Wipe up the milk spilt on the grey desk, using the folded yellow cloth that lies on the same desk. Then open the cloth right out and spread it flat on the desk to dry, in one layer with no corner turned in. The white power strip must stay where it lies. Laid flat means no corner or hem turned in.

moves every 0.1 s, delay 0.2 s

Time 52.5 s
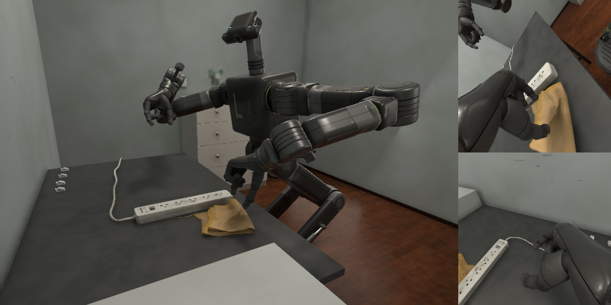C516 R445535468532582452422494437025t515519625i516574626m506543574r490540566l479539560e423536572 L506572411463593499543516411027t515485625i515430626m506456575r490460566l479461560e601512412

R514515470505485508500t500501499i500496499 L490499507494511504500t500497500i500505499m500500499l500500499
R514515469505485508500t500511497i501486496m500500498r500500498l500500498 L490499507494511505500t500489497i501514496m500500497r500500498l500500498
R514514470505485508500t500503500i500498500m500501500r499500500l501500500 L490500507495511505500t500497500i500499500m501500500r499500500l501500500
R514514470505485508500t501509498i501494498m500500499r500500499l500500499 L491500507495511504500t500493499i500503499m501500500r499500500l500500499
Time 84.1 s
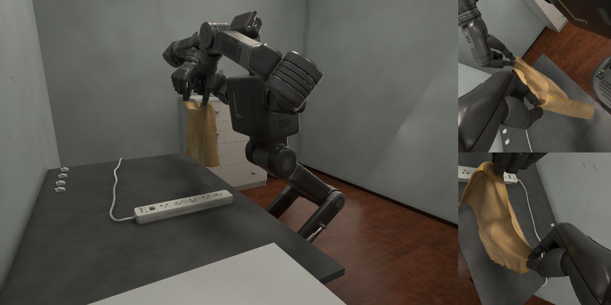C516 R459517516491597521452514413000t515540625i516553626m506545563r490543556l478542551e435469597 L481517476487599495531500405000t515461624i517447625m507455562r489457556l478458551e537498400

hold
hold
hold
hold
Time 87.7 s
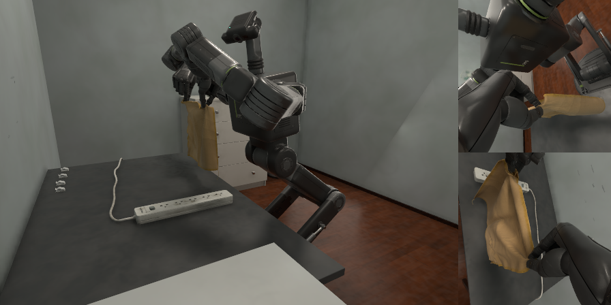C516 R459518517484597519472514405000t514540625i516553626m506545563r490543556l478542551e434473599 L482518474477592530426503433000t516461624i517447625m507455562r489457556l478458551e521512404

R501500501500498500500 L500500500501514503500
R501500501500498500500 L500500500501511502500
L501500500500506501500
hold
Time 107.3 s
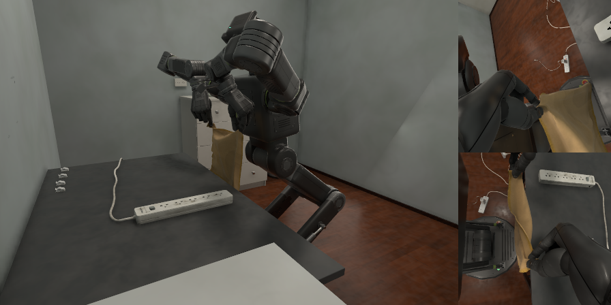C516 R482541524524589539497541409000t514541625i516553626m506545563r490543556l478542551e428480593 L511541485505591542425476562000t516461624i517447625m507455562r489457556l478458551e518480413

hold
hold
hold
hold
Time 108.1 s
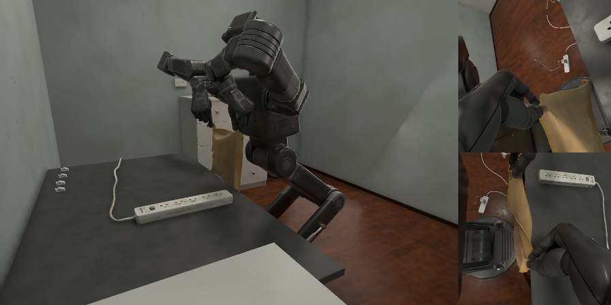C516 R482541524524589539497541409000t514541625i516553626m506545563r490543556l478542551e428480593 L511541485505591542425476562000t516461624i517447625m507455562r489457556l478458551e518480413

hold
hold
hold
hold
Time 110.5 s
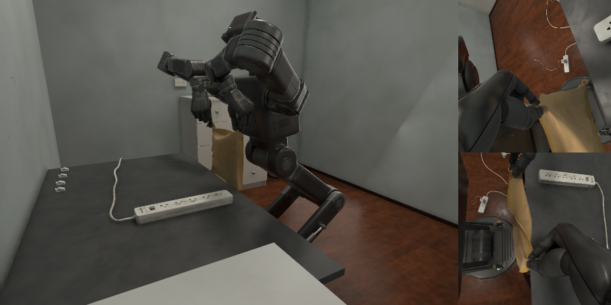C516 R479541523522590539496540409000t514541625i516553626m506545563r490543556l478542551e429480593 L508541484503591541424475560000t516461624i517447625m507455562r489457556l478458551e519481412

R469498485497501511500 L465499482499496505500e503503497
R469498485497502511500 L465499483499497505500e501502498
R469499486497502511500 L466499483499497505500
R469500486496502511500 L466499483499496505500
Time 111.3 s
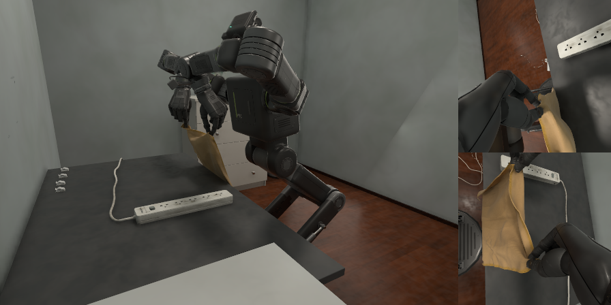C516 R455541512498595531483531406000t514541625i516553626m506545563r490543556l478542551e429479592 L482541471489591540422467553000t516461624i517447625m507455562r489457556l478458551e518485411

R470509487496498510500 L466506484500493504500e492503503
R470511488495496508500 L467509485501491502500
R471514489496495507500 L467513486501489501500
R472517490496494507500 L468516486502487500500
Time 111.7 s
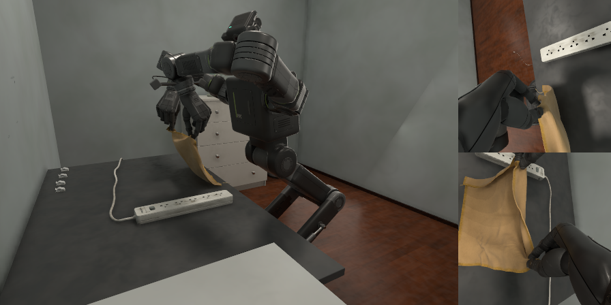C516 R442544507485595527480524405000t514541625i516553626m506545563r490543556l478542551e428480590 L468543465481591538420464547000t516461624i517447625m507455562r489457556l478458551e515487412

R474519490495494507500 L469518487502487500500
R475520490495494507500 L470519487502487500500
R476522491495495507500 L471522488502487500500
R476524491496495507500 L472524489503486500500
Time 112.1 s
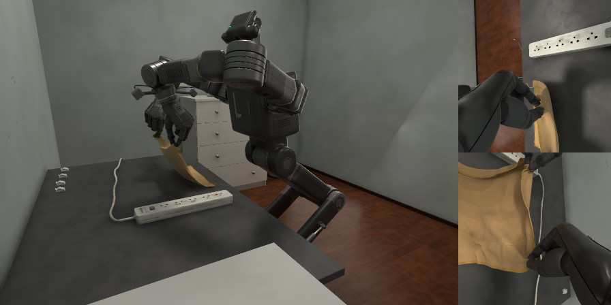C516 R429553502473594519487516402000t514541625i516553626m506545563r490543556l478542551e425487591 L453551458475590537412463530000t516461624i517447625m507455562r489457556l478458551e509492414

R477526492496495506500 L474526489503486500500
R479527492495494506500 L475527490502487500500
R480528494495494507500e496518500 L477529490502487500500
R481528494495494507500e496520500 L478529492502487500500
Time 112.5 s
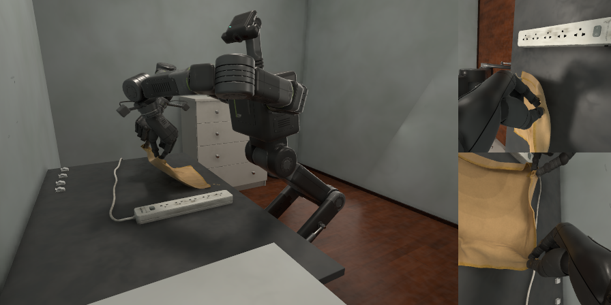C516 R420562498465593513492511401000t514541625i516553626m506545563r490543556l478542551e423495591 L442560455470589535408463514000t516461624i517447625m507455562r489457556l478458551e503500416

R482527494496495507500e496521499 L479529492502487500500
R484526494496495506500 L480528492502488500500
R485523495496495505500 L482525492502489500500
R487521496497496505500t505532484 L485522494502491500500
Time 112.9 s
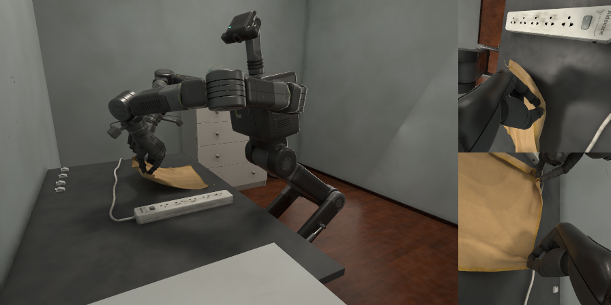C516 R412573495456590505499505400000t514541625i516553626m506545563r490543556l478542551e422503591 L433572451465588532407464496000t516461624i517447625m507455562r489457556l478458551e498508419

R490516497498497504500 L488516496501493500500
R494512497498498503500 L492512497501495500500
R497505498 L496506498500497501500
hold
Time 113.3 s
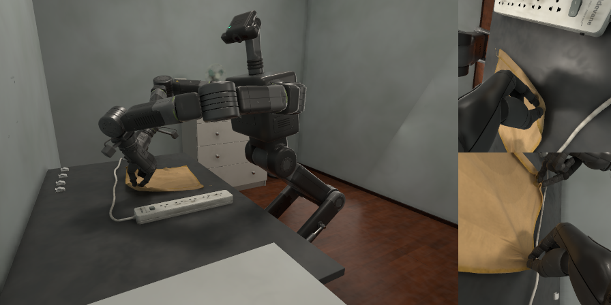C516 R406582494450587499504501400000t514541625i516553626m506545563r490543556l478542551e421509591 L426582449462588530408465484000t515461624i517447625m507455562r489457556l478458551e495513422

hold
R501499501
hold
Rt504528487i506471486m500500501r500500501l500500501 Lt503476489i505525487m500500501r500500501
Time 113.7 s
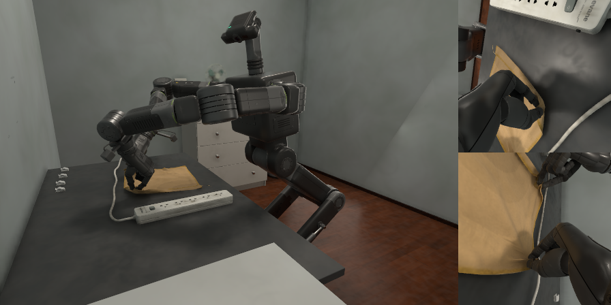C516 R406582493450587498504500400000t514541625i516553626m506545563r490543556l478542551e421510591 L426582449461587529408464483000t515461624i517447625m507455562r489457556l478458551e495513422

Rt502513494i502487494m500499505r500498503 Lt501489496i502511495m500501505r500501502l501501503
Rt501494499i499508500m500498508r500499505l501498504 Lt500505500i499494499m500501508r500502505l501503505
Rt501488500i498513500m500500506r500498505l501497507 Lt500511501i499488500m500501509r500502508l500502504
Rt502487500i499514500m500500503l501498506 Lt499513501i498487500
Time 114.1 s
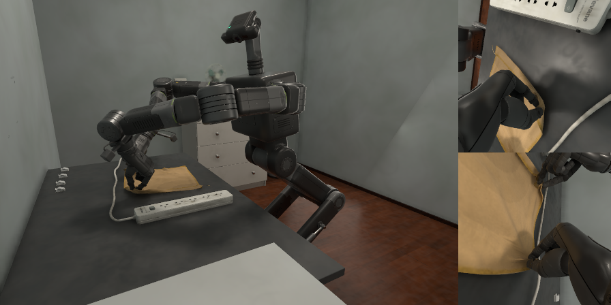C516 R406582493450587498504500400000t514540625i516553626m506544566r490542558l478542552e421510591 L426582449461587529408464483000t515461623i517446625m507456566r490458558l478459553e495513422

Ri499508499m500500502r500500502 Lt500508501i499491501m500501503r500500504l500500502
Rt500497500i500502500m500500502r500500502l500500502 Li500497500m500500502r500500502
Rm500500502r500500502 Lt500499500l501500502
Rm500500502r500500502 Lt500499500i500501500l501500502
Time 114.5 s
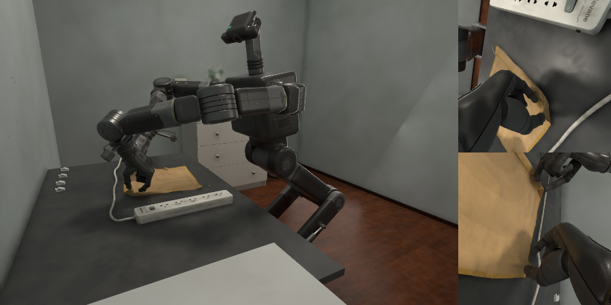C516 R406582493450587498504500400012t515527624i515566625m506544572r490541563l479539558e421510591 L426582449461587529408464483012t515473624i515434625m507457573r490460565l478461557e495513422

Rr500500502
Lt500496499i500501500
Lt501491498i501506499m500500497r500500498l500500499
R501496500 L501497501499500499500t501490498i501507498r500500497l501500497
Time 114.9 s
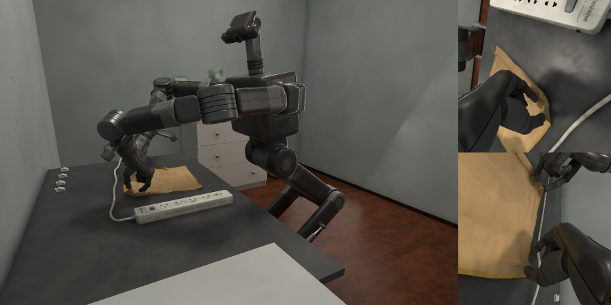C516 R406582493450587498504500400012t515528625i515566626m507543574r490541565l478539559e421510591 L426582449461587529408464483011t515471624i515434625m507456574r490460566l479461559e495513422

R502491500 L501493502496501498500t500494499i500505499m500500497
R504485500500501500500 L501487503493502496500t500499500i499500500m500500497r500500497l501499498
R507480500499503500500 L501483504490502495500t499509502i499494502m499500502r500500502l500500503e488483514
R515481501499504500500 L502482506489503494500m499500502r500500502
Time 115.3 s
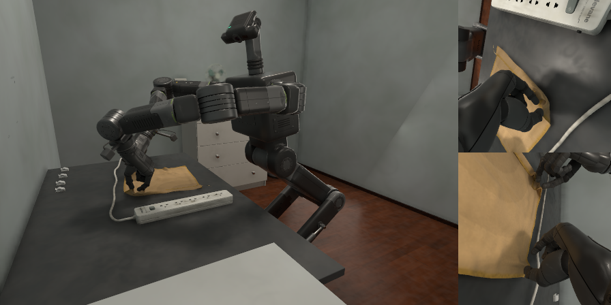C516 R406580493450587498504500400012t515528625i515566626m507543574r490541566l478539559e421508591 L426580449463590525407466486000t516463623i516440624m507456570r490460563l479461556e493511424

R527488503500504500500 L502484508488503494500m500500502
R537496503500504500500 L504489511487504494500m500500502r500500502
R541501502499504500500 L505493514487504494500
R541504503499505500500 L506497516488503494500
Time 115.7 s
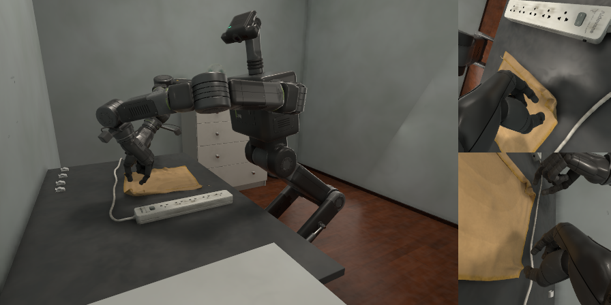C516 R415575494450587500498499400012t515528625i515566626m507543574r490541566l478539559e421507590 L427575451471595512404472495010t515471625i515435626m506456573r490460565l479461559e488505430

R541504503500505500500e497507482 L506500517488503494500
R538506503500504500500 L507502518488503494500
R534509502500504500500 L508502519488503494500
R524511502500503500500 L507502516489503495500
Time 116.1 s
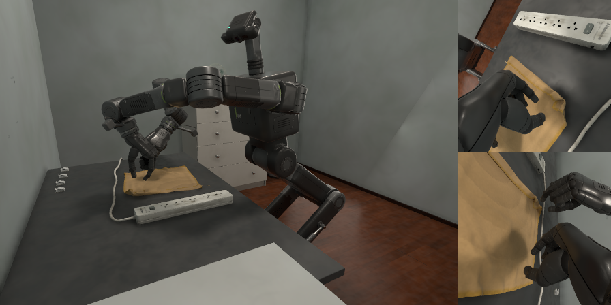C516 R431577495450587502492498400012t515528625i515566626m507543574r490541566l478539559e420511584 L429575457479598496402480504011t515471625i515435626m506456574r490460566l479461559e483503438

R514512500500502500500 L506501513491503496500
R507509500 L504501509494502497500
R503504500
hold
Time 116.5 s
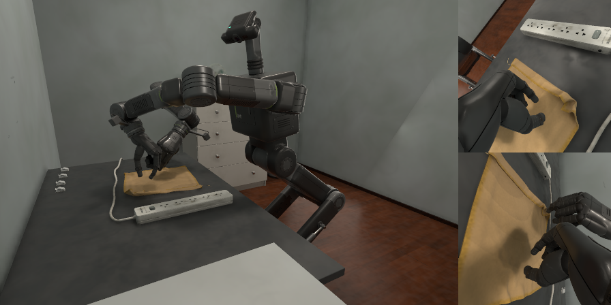C516 R438581495451587504489498401012t515528625i515566626m507543574r490541566l478539559e420516579 L432576462485598484401486510011t515471625i515435626m506456574r490460566l479461559e480503445

hold
hold
R501500503500503497500
R502501507499506494500
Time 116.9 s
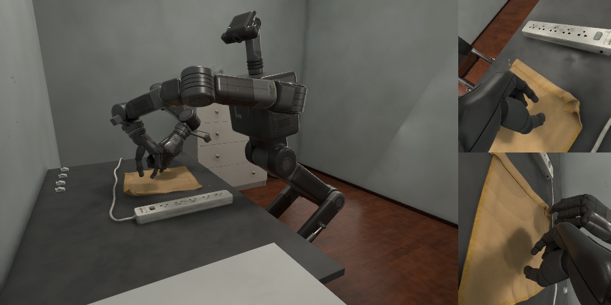C516 R438582495451587504489498401012t515528625i515566626m507543574r490541566l478539559e420516579 L432576462485598484401487510011t515471625i515435626m506456574r490460566l479461559e480503445

R502502512498509490500
R502502515498511488500
R502502514498510489500
R502501510499508492500
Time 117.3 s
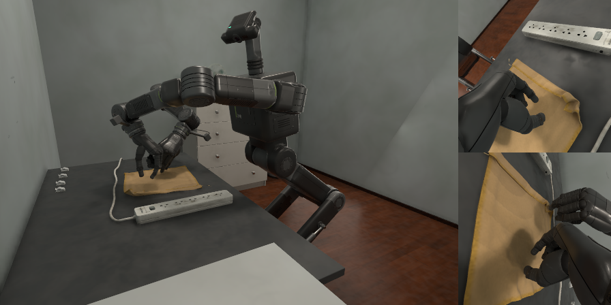C516 R438583499460591506480498402012t515528625i515566626m507543574r490541566l478539559e420517584 L432576462485598484401486510011t515471625i515435626m506456574r490460566l479461559e480503445

R502500505500504495500
hold
R501499500500500500500
hold
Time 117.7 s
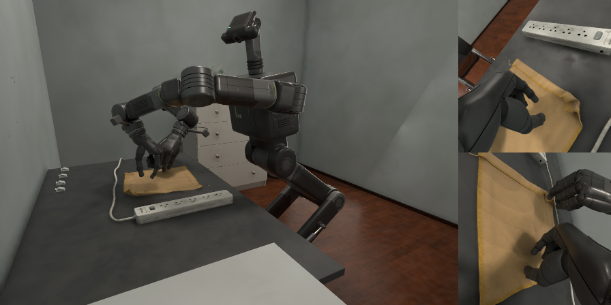C516 R439583502470595508471499404012t515528625i515566626m507543574r490541566l478539559e420518588 L432576463485598484401486510011t515471625i515435626m506456574r490460566l479461559e480503445

hold
R501500500
R501502500
R501503500
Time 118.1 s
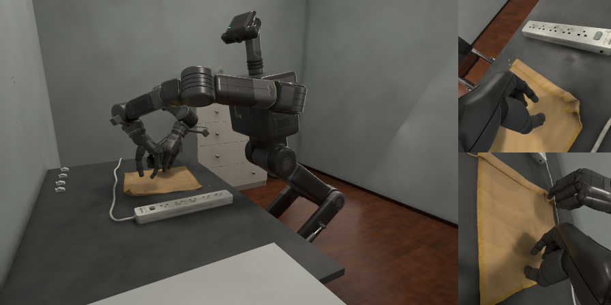C516 R439584502470595508471499404012t515528625i515566626m507543574r490541566l478539559e421518588 L432576463485598484401487510011t515471625i515435626m506456574r490460566l479461559e480503445

R501503499
R501503499
hold
R501501500
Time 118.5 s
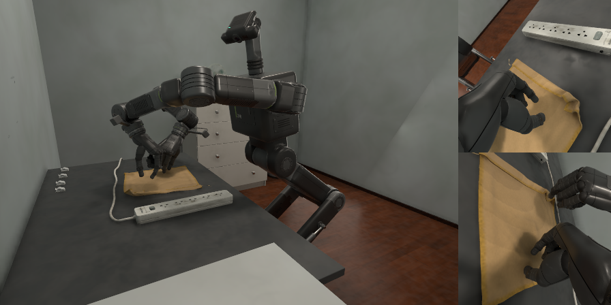C516 R439585502470595508471499404012t515528625i515566626m507543574r490541566l478539559e421519587 L432576463485598484401487510011t515471625i515435626m506456574r490460566l479461559e480503445

hold
Rt500501500
hold
hold
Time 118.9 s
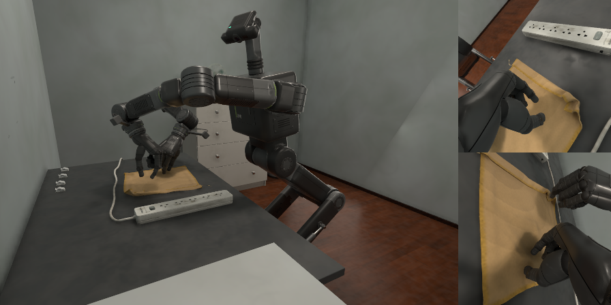C516 R439585502470595508471499404012t515528625i515566626m507543574r490541566l478539559e421520587 L432576463485598484401486510011t515471625i515435626m506456574r490460566l479461559e480503445

R501500500 L500503499497502499500t500494500i500506500
R501501500 L498508498495505498500
L495514498492509496500t500494500i500506500e492519516
Rt501501499 L494517497490511496500t501495499i501505499r500499499e489525519
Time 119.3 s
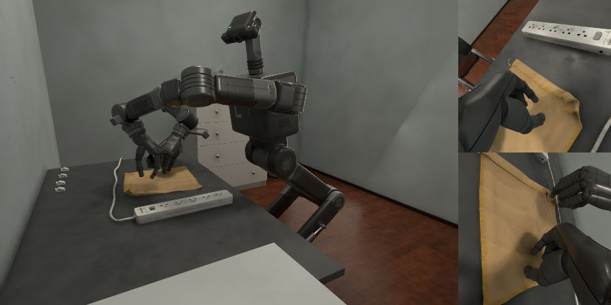C516 R439586502470595508471499404012t514528625i515566626m507543574r490541566l478539559e421520587 L431577462486597481402488513005t515467625i515439626m506456574r490460566l479461559e479504447

Ri500499499 L494517495489511495500t501488496i502512496m500500498r500499498l500500498e491527519
L494513491490509496500t500499500i500501500m500500501r500499500l501500500e494523515
Rt501500500 L495508486494506498500t499503501i499497501m500500501r500500501l500500501e498519506
L496503481m500500501e502514496
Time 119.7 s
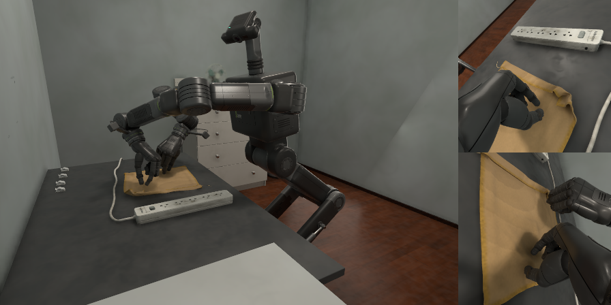C516 R439586502470595508471499404011t515528624i515565625m507544574r490541566l478539559e420520587 L428584460489595470404497528000t516460623i517447624m506456573r490459565l479461558e475514454

Rt501504499i501495499m500500499r500500499l501500499 L498500479e503511492
Rt501510498i501490498m500500497r500500497l501500497 L498500479e503510492
Rt502513497i502487497 L497499478e503510493
Rt501509498i501491498m500500497r500500497l501500497 L497499478e503510493
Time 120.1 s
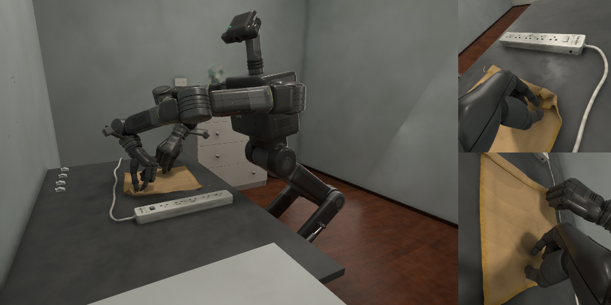C516 R439586502470595508471499404005t515532623i516561624m507544573r490541564l479539558e421520587 L427585452488594468405498530000t515464624i516443625m506456574r490460566l478461560e477519452

R501500500t500503500i500498500m500500497r500500497l501500497 L497499478e503509495
Rt500498501i500502501m500500497 L498499479e502506496
R501501500m500500497r500500497l500501498 L497498479
Rt500497501i499503501r500501498 L497499479
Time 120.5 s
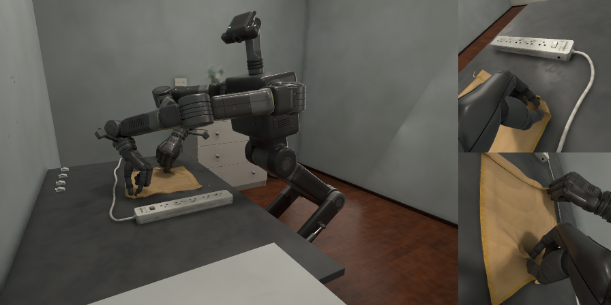C516 R439586502470595508471499404000t515538622i517555623m507544569r490540561l480539555e421520587 L425585444488594468405498530000t515464624i516443625m506456574r490460566l478461560e478522449

Rr500501500l499501500 L497499478
Rt500496502i499504502m500500501r500501502l500500502 L497499479
R501500500m500500503 L498497479
Rr500500503l500500502 L499494480
